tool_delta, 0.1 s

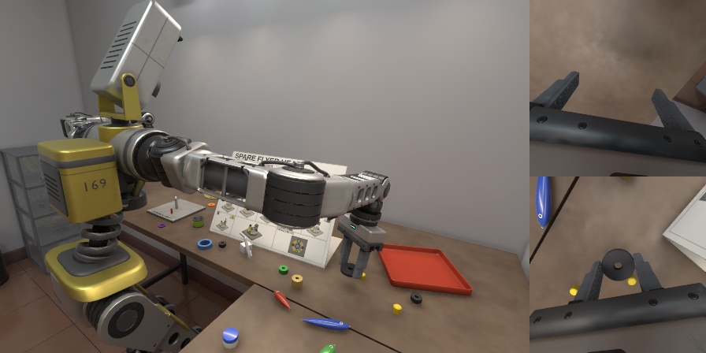R 217 395 571, -16 99 -5, -32 0 95, 46. L -557 307 1283, 0 100 0, -91 0 40, 110. Base. Camera 453, 0 28 96, 100 -1 0

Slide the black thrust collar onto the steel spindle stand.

R532543495500501502490 L500500500 B500500500
